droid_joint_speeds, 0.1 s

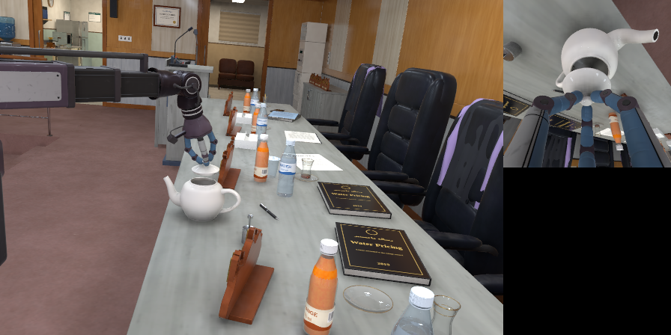R joints 50 94 94 0 -69 -60, 513 -548 189, 23 -28 -93, 96 21 18, 15, tips 0 -16 146, 13 7 146, -14 8 146. Torso joints 729. Camera -800 -568 547, 96 -9 -27, -7 -99 9

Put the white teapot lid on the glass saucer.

[0.21, 0.010, 0.009, -0.07, -0.07, 0.05, 1.00, 0.000, 0.000, 0.000, 0.000, 0.000, 0.000, 0.000, 0.000, 0.000, 0.000]
